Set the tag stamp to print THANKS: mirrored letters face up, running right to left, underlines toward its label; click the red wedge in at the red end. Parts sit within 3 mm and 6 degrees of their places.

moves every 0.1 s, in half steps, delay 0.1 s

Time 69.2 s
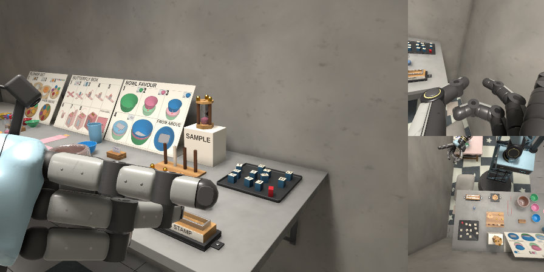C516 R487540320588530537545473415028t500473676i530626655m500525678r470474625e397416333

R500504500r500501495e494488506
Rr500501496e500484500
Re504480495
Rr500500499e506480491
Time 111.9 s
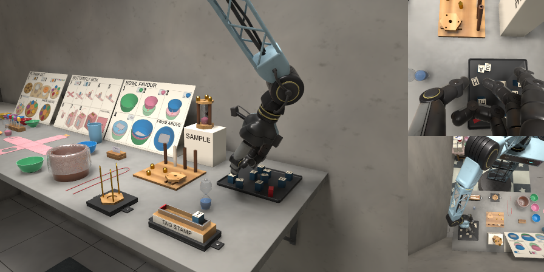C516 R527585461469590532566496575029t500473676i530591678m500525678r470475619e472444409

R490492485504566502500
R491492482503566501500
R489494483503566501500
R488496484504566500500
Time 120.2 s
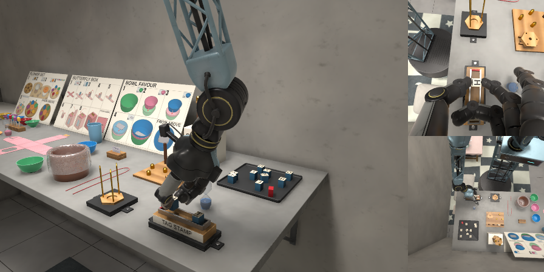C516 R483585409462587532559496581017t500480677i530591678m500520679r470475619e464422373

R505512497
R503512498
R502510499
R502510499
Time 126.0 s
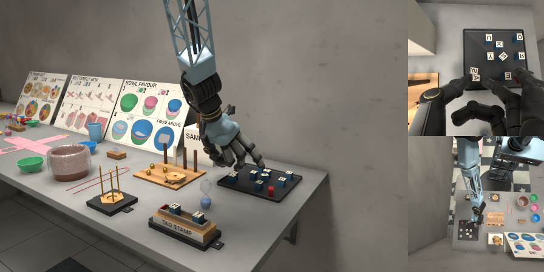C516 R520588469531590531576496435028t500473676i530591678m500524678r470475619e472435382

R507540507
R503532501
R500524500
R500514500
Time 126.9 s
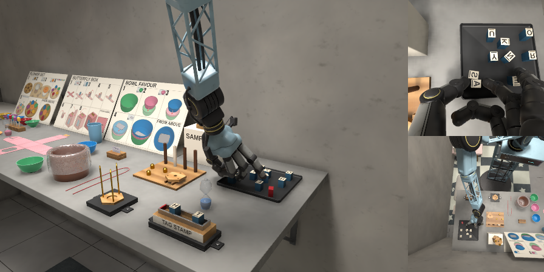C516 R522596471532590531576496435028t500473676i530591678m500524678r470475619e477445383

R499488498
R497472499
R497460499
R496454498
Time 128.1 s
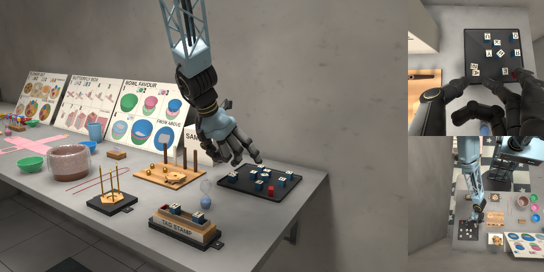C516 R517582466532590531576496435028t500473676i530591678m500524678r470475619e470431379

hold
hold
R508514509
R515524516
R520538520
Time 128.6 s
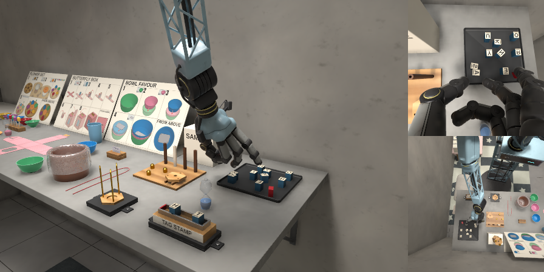C516 R517583466532590531576496435028t500473676i530591678m500524678r470475619e470432380

R519542519
R511544514e514530507
R507540507e512526497
R503532501
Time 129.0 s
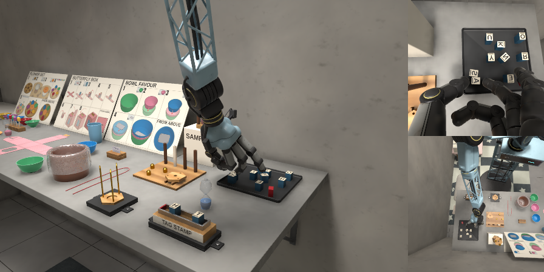C516 R521591470531590531576496435028t500473676i530591678m500524678r470475619e474439384

R500524500
R498516501
R498510501
hold
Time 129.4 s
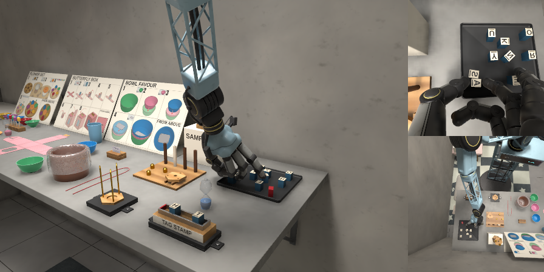C516 R521596470531590531576496435028t500473676i530591678m500524678r470475619e477445383

hold
hold
Rt500506500m500494500
hold
hold
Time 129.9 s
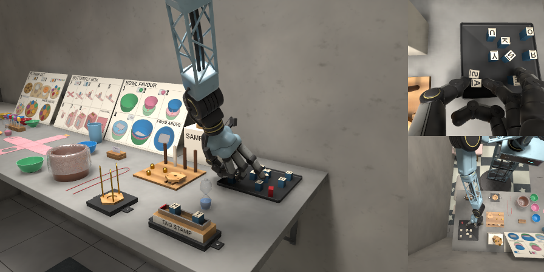C516 R521597470532590531576496435026t500474676i530591678m500524678r470475619e477445383

hold
Rt500504500m500496499
Rt500505500m500495499
Rt500506500m500493499
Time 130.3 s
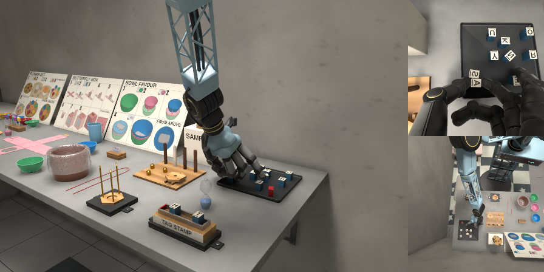C516 R521597470532590531576496435019t500478676i530591678m500520679r470475619e477445383

Rt500507499m500492498
Rm500490497
R500504500t500506497m500489496
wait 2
R500492500
R499476498
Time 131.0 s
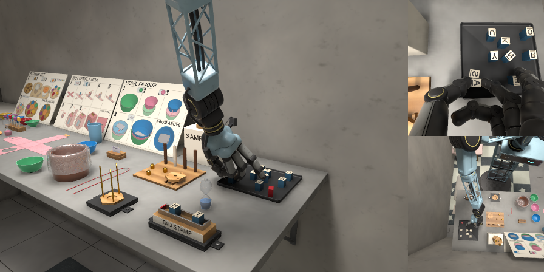C516 R521597470532590531576496435017t500479676i530591678m500520679r470475619e477445383

R495450496
R488430489e456408505
R476410470e440388488
R458406449500498500500e429380472
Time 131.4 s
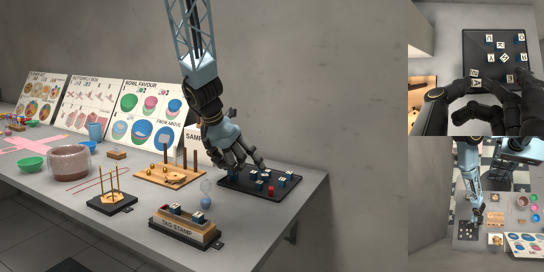C516 R521587470532590531576496435017t500479676i530591678m500520679r470475619e472436383

R441420426500494500500e426386455
R429442412498484501500e427400445
R428464406499468503500e424408456
R432476408501452502500e421408491
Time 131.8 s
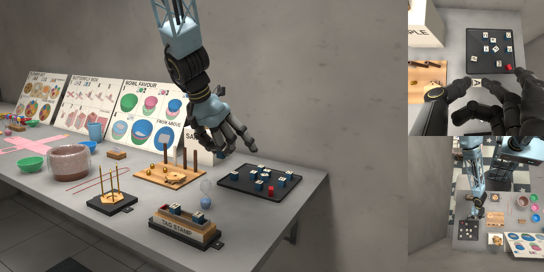C516 R510570456531590532579495439017t500479676i530591678m500520679r470475619e461417372

R434488412500442500500e425412527
R436498415500438500500e435424547
R439506420499436503500e453444545
R444512424499436503500e467464533
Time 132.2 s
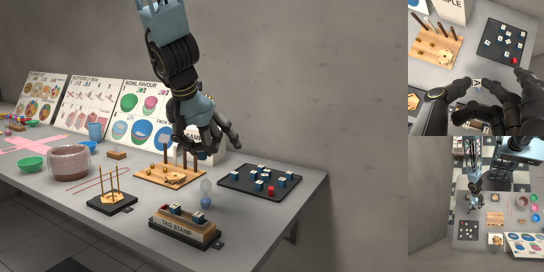C516 R497565439518589541596494472017t500479676i530591678m500520679r470475619e450404368

R449516428498434501500e482480521
R453520435500432500500e491492513
R459526440500430500500
R465532446498430501500
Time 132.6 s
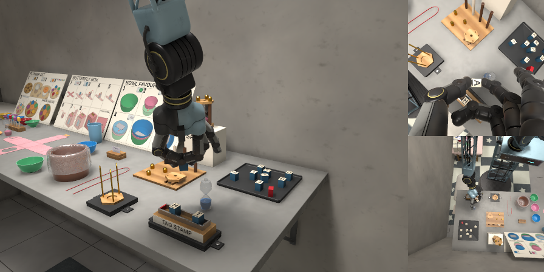C516 R486568425499589545598493517017t500479676i530591678m500520679r470475619e448402368

R473538453498430501500
R478542462498432501500
R486546471498438501500
R494546480498448501500
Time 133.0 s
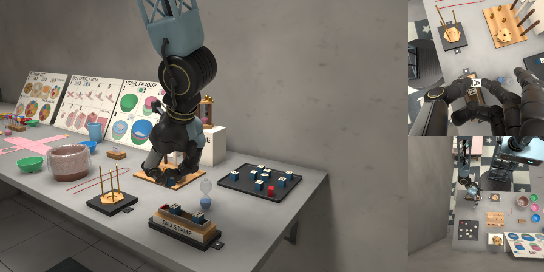C516 R479574415479590539579492561017t500479676i530591678m500520679r470475619e453408369

R499544491500466500500
R501538494500480500500
R501526497
R500516500
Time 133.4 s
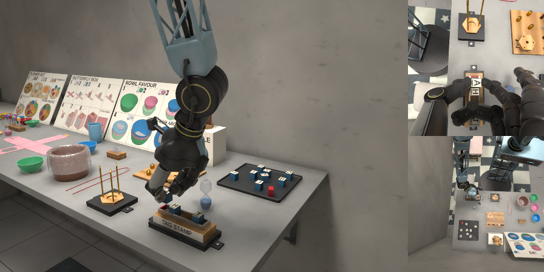C516 R479582412469589532560492580017t500479676i530591678m500520679r470475619e460416372

R500510500
hold
hold
hold
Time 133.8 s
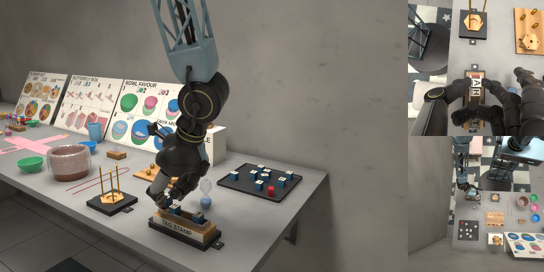C516 R479585412469590532559492580017t500479676i530591678m500520679r470475619e461418372

hold
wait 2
R500504500498500501500
R501504502497500502500
R501506502497500502500
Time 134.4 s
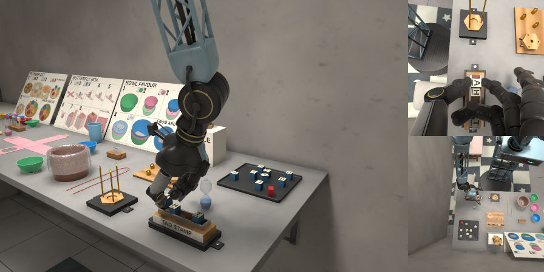C516 R479585412468590531559493580017t500479676i530591678m500520679r470475619e461418372

R504508500
R505512497
R505512497
R502512499
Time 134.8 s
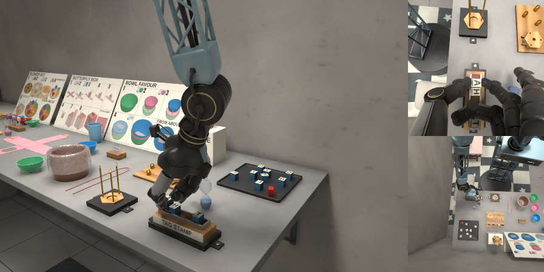C516 R479586412468590530559495580017t500479676i530591678m500520679r470475619e462419374

R502510499
R503510498
R505508497
R506506494
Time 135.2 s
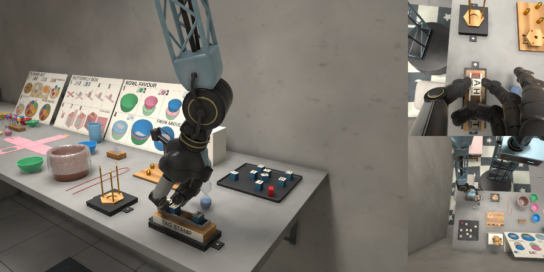C516 R480588411468590530559494580017t500479676i530591678m500520679r470475619e463420374

R507502493
R510502494
R512502492
R512502492
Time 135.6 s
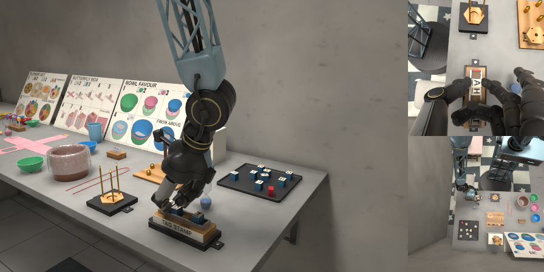C516 R482588410468590530559494580017t500479676i530591678m500520679r470475619e464421373

R509502492
R506504494
R505506497
R503506498
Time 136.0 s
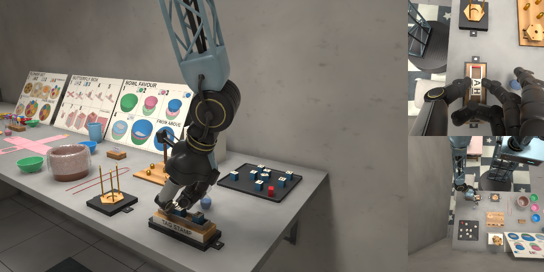C516 R483588409468590530559494580017t500479676i530591678m500520679r470475619e464422373

hold
hold
hold
Rt500490500m500507500
Rt500485499m500510500
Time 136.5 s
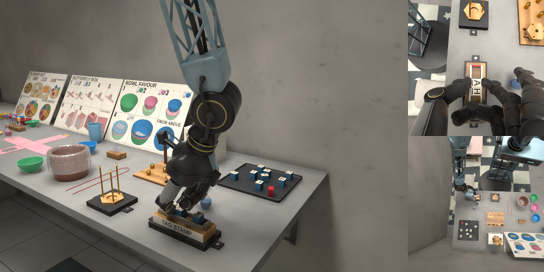C516 R484589408468590530559494580017t500479676i530591678m500520679r470475619e464422372

Rt500484499
Rt500492500m500505500
Rt500502500m500498500
Rt500507501
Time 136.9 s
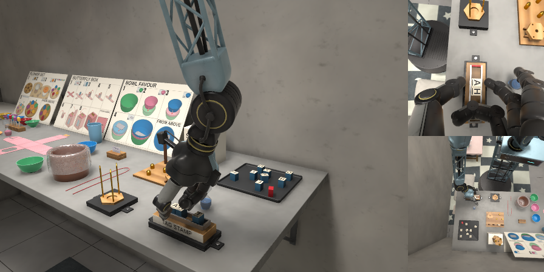C516 R484589408468590530559494580039t500466676i530591678m500528679r470475619e464422372

Rt500507500m500496499
hold
hold
hold
R502496503t500501500
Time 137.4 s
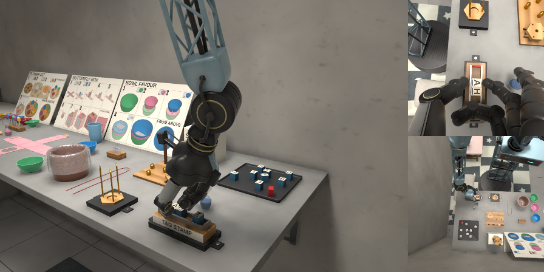C516 R484589408468590530559494580029t500472676i530591678m500525678r470475619e464422372

R503486505
R502470503
R501458502500502500500
R505440504500508500500
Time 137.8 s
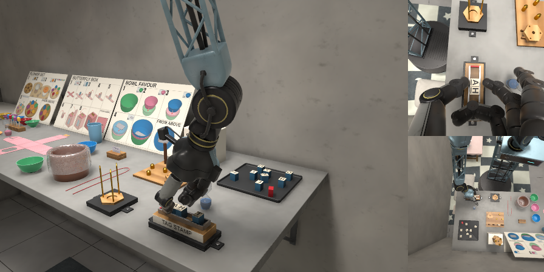C516 R484586409468590530559494580028t500473676i530591678m500525678r470475619e463420373

R514432510501516502500
R537434528502530503500
R562448548502542503500
R583466563502544503500
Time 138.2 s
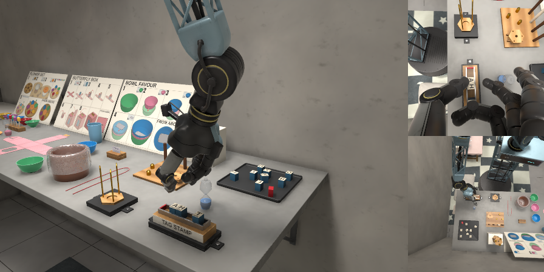C516 R487572411471590534568495573028t500473676i530591678m500525678r470475619e456410373

R589482569502542503500e503500531
R591494572504538502500e513512535
R595502574504536502500
R595510577504534500500
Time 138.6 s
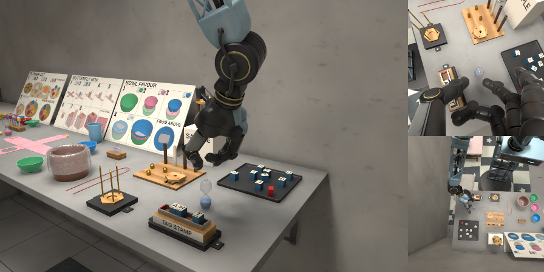C516 R505567425480588542587496550028t500473676i530591678m500525678r470475619e457412379

R595514577503532498500
R595520577502530499500
R595524577502528499500
R593534578503526498500
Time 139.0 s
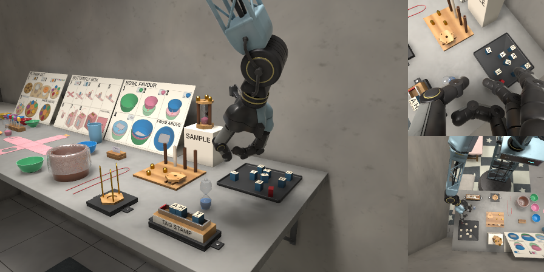C516 R525569441489588547596496529028t500473676i530591678m500525678r470475619e463420387

R586542575503526498500
R574548567503522498500
R557550556502518499500
R536544538501512497500
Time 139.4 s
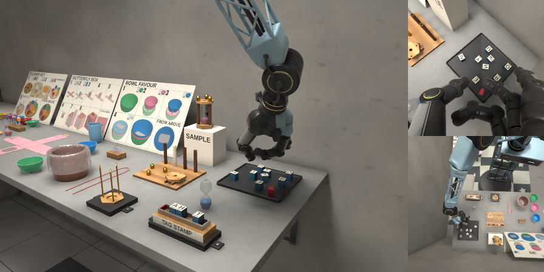C516 R542576456496587550599497513028t500473676i530591678m500525678r470475619e470433397

R521536525501508497500
R508526512
R502518503
R501510502
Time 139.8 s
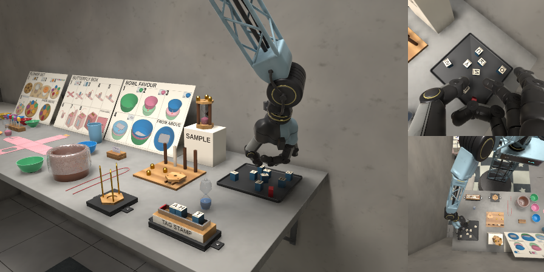C516 R548583462500587550600497506028t500473676i530591678m500525678r470475619e473441401

hold
hold
hold
hold
R499510513
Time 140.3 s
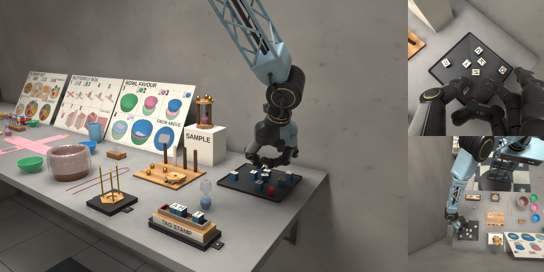C516 R548584462500587550600496506028t500473676i530591678m500525678r470475619e473441401

R500520526
R499534536500498500500
R500540533
R501542523
